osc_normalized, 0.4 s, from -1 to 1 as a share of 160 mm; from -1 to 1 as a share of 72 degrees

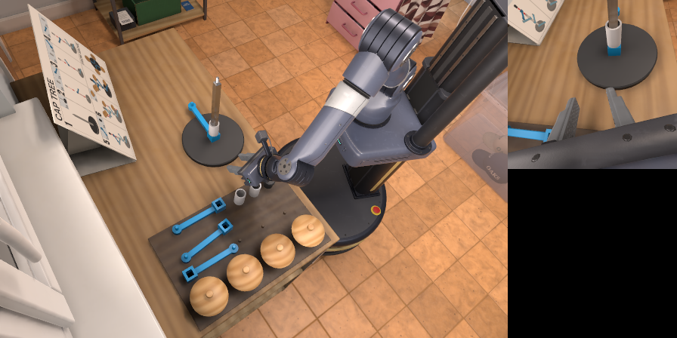R 528 156 111, 45 -55 -70, -77 -64 1, 41. Base. Camera 707 644 1005, -21 -45 -87, -97 20 13

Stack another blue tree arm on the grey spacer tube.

[0.237, 0.479, -0.036, -0.005, 0.003, -0.179, 0.25, 0.000, 0.000, 0.000]
